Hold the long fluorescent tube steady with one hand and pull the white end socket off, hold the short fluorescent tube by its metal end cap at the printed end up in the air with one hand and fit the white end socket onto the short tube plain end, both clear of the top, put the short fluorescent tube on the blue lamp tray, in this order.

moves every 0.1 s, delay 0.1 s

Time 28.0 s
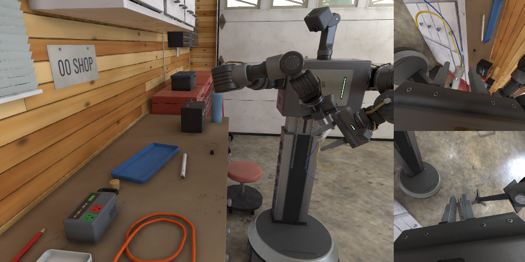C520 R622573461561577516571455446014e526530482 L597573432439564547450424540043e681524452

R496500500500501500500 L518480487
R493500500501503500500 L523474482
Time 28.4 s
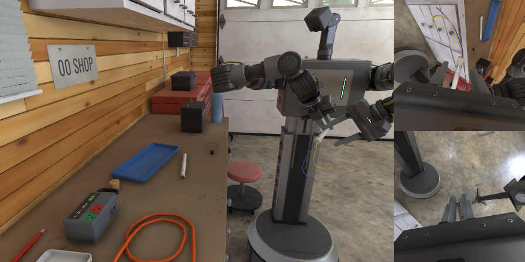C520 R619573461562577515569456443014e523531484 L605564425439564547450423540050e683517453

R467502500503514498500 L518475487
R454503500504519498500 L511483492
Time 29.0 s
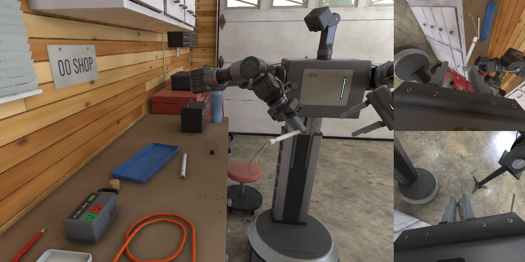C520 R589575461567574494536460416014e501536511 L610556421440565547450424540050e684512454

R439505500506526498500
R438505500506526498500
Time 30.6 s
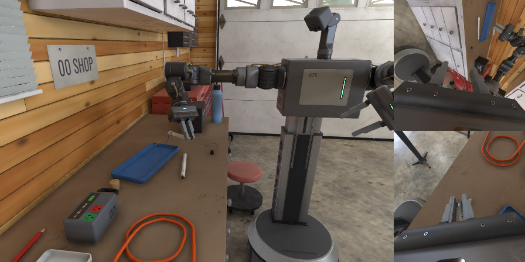C520 R486584462525579444413493451014e490536559 L610556421439564547450424540050e684512454

R436506502506526499500
R436506502506526499500
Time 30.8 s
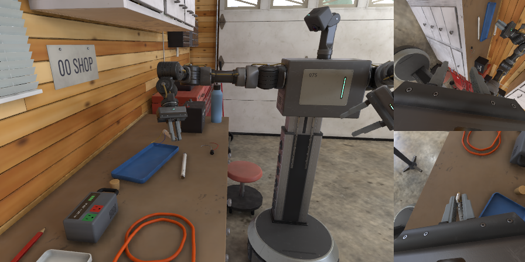C520 R473586463515581443405495468014e490537556 L610556421439564547450424540050e684512454

R437508501506527498500e501499473 Le500500501
R438512501507527498500
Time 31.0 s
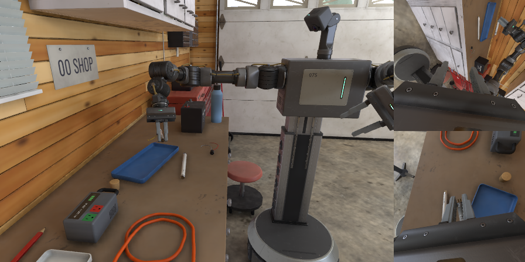C520 R460588463507583445401499485014e490537551 L610556421439565547450424540050e684512454

R446517499506524499500
R459525497505518500500
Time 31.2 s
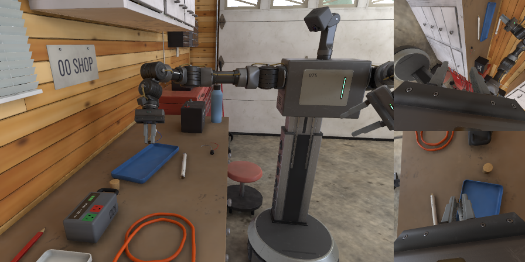C520 R448591463499585448400501503014e491536543 L610556421439565547450424540050e684512454

R473533493503510500500
R484539490501504501500
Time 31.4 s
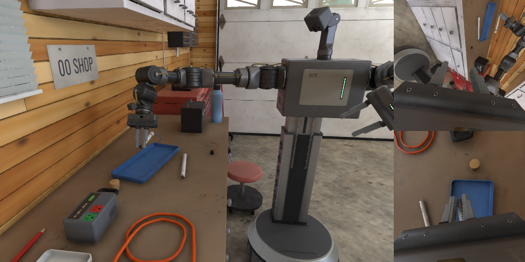C520 R442597463495587450401501511014e492538536 L610556421439564547450424540050e684512454

R493542489
R497541489
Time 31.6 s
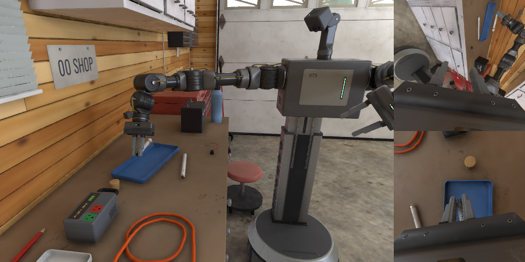C520 R440606461494587450401500512014e493541532 L610556421439564547450424540050e684512454

R500533491
R501525494
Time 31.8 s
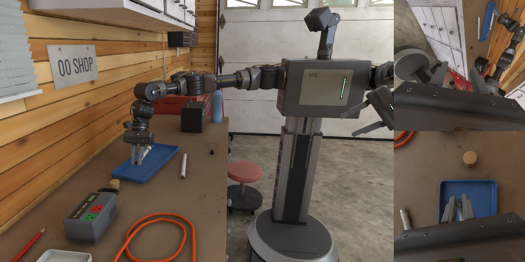C520 R440613459494587450401500512014e494544528 L610556421440565547450424540050e684512454

R501518497
R501513499
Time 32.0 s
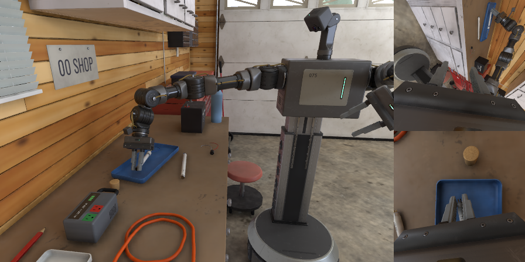C520 R440617458494587450401500512014e495547527 L610556421440564547450424540050e684512454

R500507500
hold
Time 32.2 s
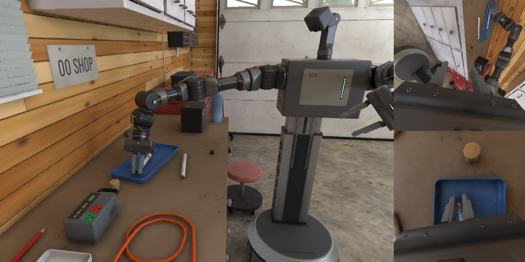C520 R440619458494587450401500512014e495548526 L610556421440564547450424540050e684512454

hold
hold
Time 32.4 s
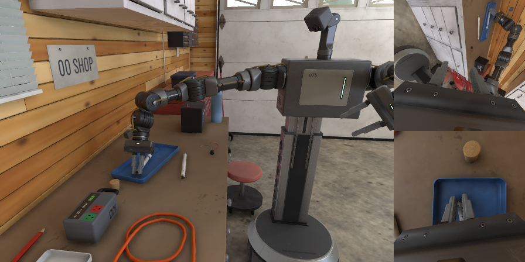C520 R440619458494587450401500512014e495548526 L610556421440564547450424540050e684512454

hold
hold
L500500500
hold
hold
L500500500
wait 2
R501500500500500500516
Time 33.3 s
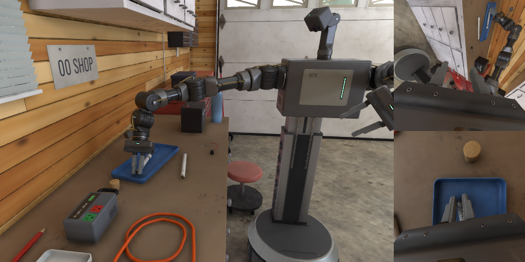C520 R440619458494587450401500512014e495548526 L610556421440564547450424540050e684512454

hold
hold
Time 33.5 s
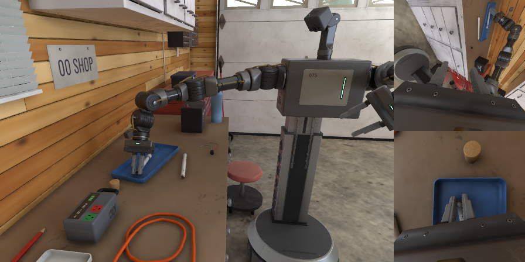C520 R440619458494587450401500512023e495548526 L610556421440564547450424540050e684512454

R500499500
hold
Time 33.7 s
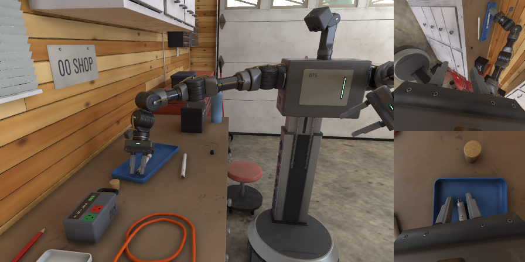C520 R440619458494587450401500512030e495548526 L610556421440564547450424540050e684512454

hold
R500494500
R500485500
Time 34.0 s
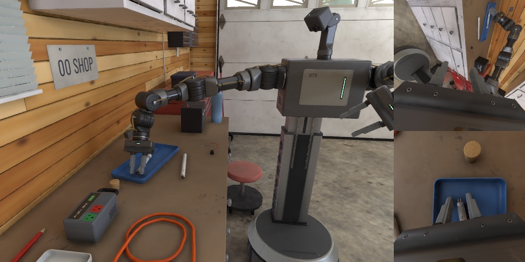C520 R440618458494587450401500512030e495547526 L610556421440564547450424540050e684512454

R501471504500500500508
R502457509
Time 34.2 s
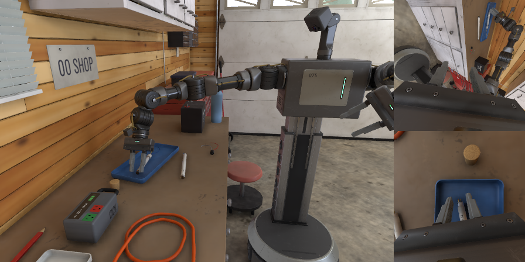C520 R440613458494587450401500512031e494545528 L610556421440564547450424540050e684512454

R502450517500500500523
R504450524
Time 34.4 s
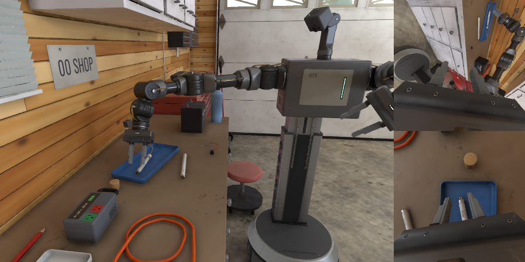C520 R440603461494587450401500512052e493540533 L610556421440564547450424540050e684512454

R504459524500500499508
R503471519
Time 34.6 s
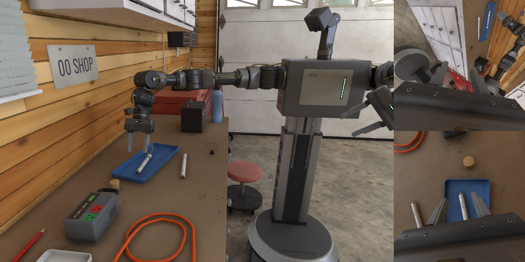C520 R441594467494587450401500512060e491537540 L610556421440564547450424540050e684512454

R502484510
hold
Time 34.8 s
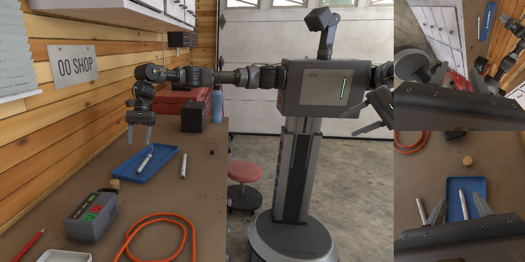C520 R441590469494587450401500512060e491536542 L610556421440564547450424540050e684512454

hold
hold
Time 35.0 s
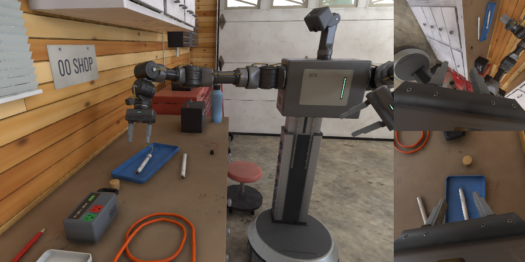C520 R441590469494587450401500512060e491536542 L610556421440564547450424540050e684512454

hold
hold
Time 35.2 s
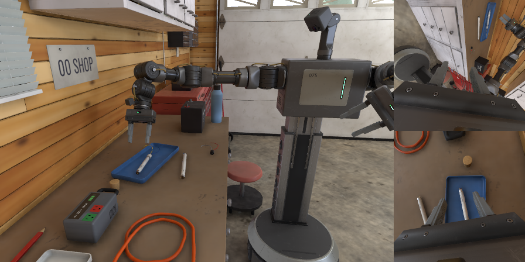C520 R441590469494587450401500512060e491536542 L610556421440564547450424540050e684512454

hold
hold
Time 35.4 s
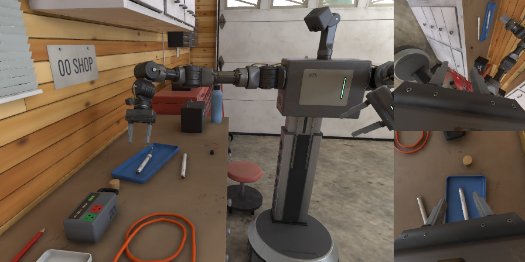C520 R441590469494587450401500512060e491536542 L610556421440564547450424540050e684512454

R500499500
hold
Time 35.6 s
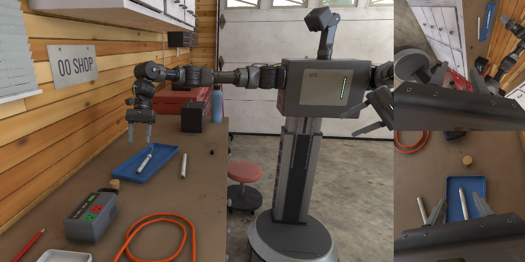C520 R441590469494587450401500512060e491536542 L610556421440564547450424540050e684512454

hold
hold
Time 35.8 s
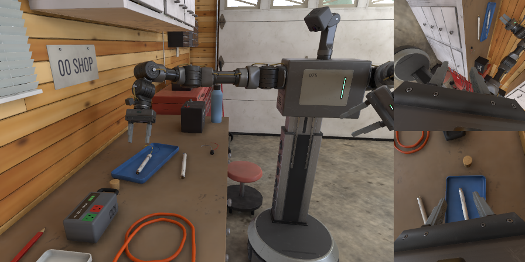C520 R441590469494587450401500512060e491536542 L610556421440564547450424540050e684512454

done
